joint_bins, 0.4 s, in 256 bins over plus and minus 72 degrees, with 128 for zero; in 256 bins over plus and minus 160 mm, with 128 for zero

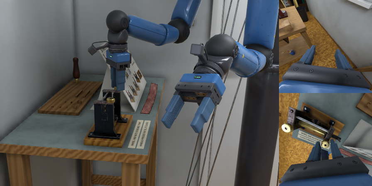R joints -31 21 86 0 -108 -164, 490 34 163, 0 0 -100, 27 -96 0, 33. L joints 42 -9 119 0 -55 167, 431 532 232, 61 55 -57, 55 -81 -18, 66. Torso joints 845. Base. Camera 660 1135 514, -21 -92 -32, -98 22 1

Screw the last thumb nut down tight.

128 128 129 128 128 128 0 128 128 128 128 128 128 179 128 128 128 128
